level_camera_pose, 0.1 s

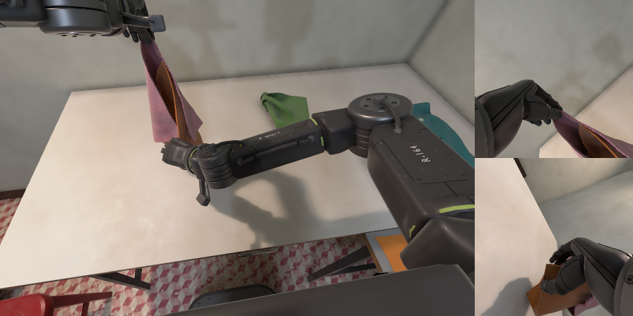R -151 475 333, -12 84 54, -95 -26 20, 34, tips 13 15 105, 18 62 106, 3 61 105, -11 61 102, -23 62 92. L -172 205 430, -2 91 42, 5 42 -91, 0, tips 12 -36 105, 19 -43 106, 2 -41 105, -10 -38 102, -23 -40 92. Base. Head -9 54. Camera 1402, 0 81 58, 100 0 0
R462619333488584554405474520034t500500500i500500500m500500500r500500500l500500500 L457551358498591542505542409000t500500500i500500500m500500500r500500500l500500500 B500500500 E500500

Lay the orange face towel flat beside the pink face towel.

R462619333489584554405474520025t500505500i500494500m500495500r500495500l500495500 Lt505465481i496521490m503509495l500499500
